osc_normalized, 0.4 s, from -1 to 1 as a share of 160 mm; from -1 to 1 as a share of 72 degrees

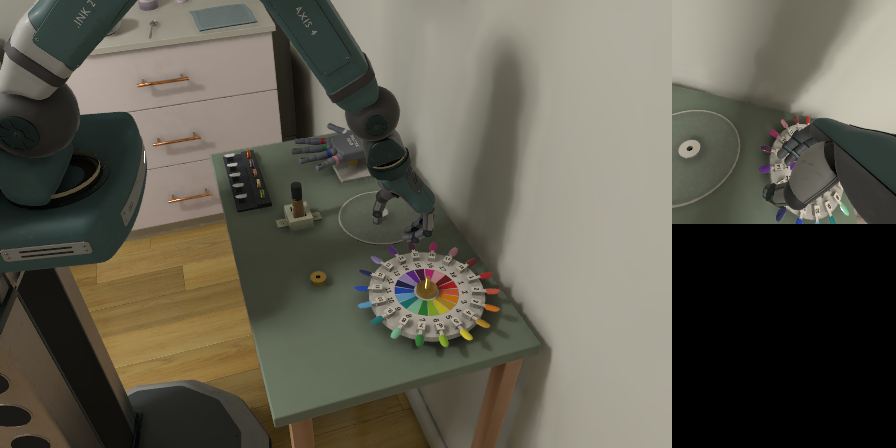R 553 17 901, -28 24 -93, 88 -33 -35, 40, tips 15 20 124, 21 74 126, 4 74 125. Base. Camera 374 -697 1517, 9 76 -64, 99 -13 -2

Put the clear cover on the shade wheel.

[0.031, 0.659, -0.100, -0.082, -0.212, 0.386, 0.18, 0.000, 0.000, 0.000, 0.000, 0.000, 0.000, 0.000, 0.000, 0.000, 0.000, 0.000, 0.000]
